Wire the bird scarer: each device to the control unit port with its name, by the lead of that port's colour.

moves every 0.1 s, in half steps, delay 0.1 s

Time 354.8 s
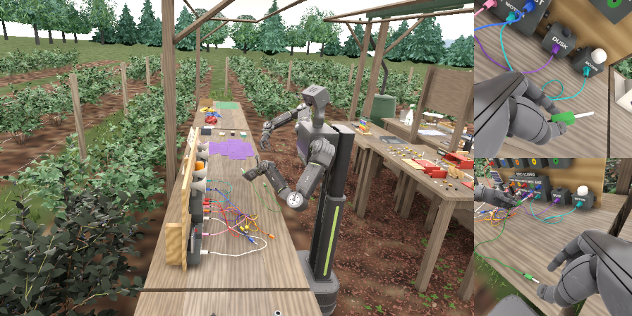C520 R566677780539566436409517463011t513522604i513556605m506536563r492534556l482533550e634610815 L522691693478533592571441538002t513471604i513451605m506462553r491465547l482465543e591689604

L445502394530456460500e514490469
L445510396530456460500e514492475
L442516396530456460500e512494479
L437524397531456462500e506496485
L431532399531454462500e501498494
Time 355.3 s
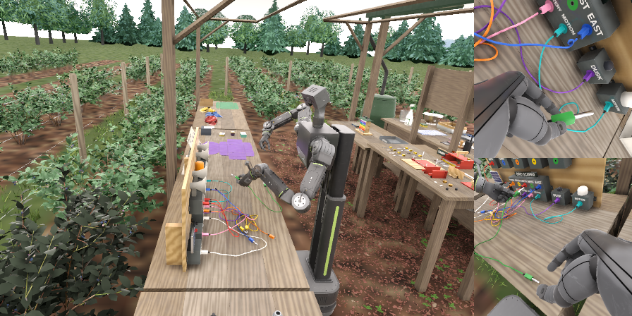C520 R566677780539566436409517463011t513522604i513556605m506536563r492534556l482533550e634610815 L509692671457522587536415539002t513471604i513451605m506462553r491465547l482465543e593687599

L424542399532454463500e494500502
L418550404534452465500e486500511
L418550411530456467500
L421546424528460471500
L430536443523468478500
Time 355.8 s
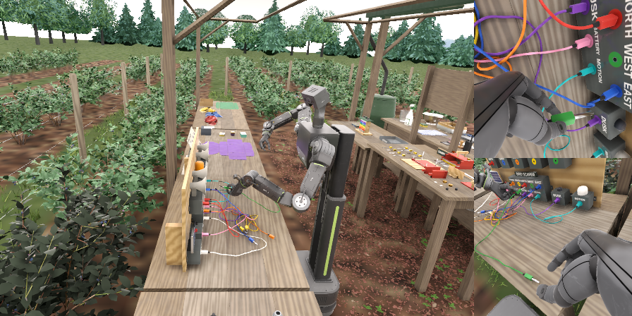C520 R566677780539566436409517463011t513522604i513556605m506536563r492534556l482533550e634610815 L494700654439517577507404527002t513471604i513451605m506462553r491465547l482465543e590687600

L437526460518476484500
L450514477510484490500
L462506489505492494500
L476500498
L486498501
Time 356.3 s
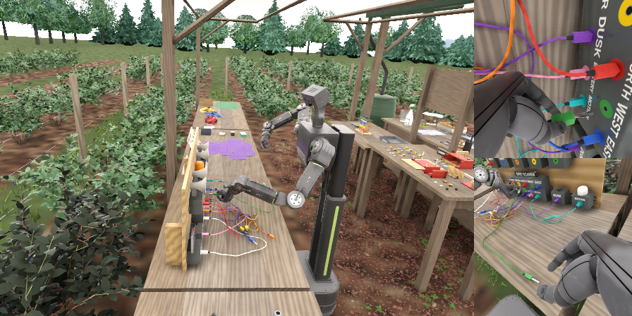C520 R566677780539566436409517463011t513522604i513556605m506536563r492534556l482533550e635610815 L482705647430516570494402517002t513471604i513451605m506462553r491465547l482465543e584685605

hold
hold
hold
hold
L495498496500500503500
L490498493
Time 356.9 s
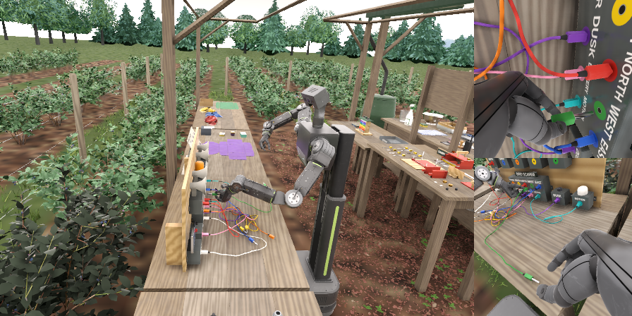C520 R566677780539566436409517463011t513522604i513556605m506536563r492534556l482533550e635610815 L481704647430516570494402517002t513471604i513451605m506462553r491465547l482465543e583685605

L488500494
L488502497t504481492r500499499
L490502500
L493502500
L493500500
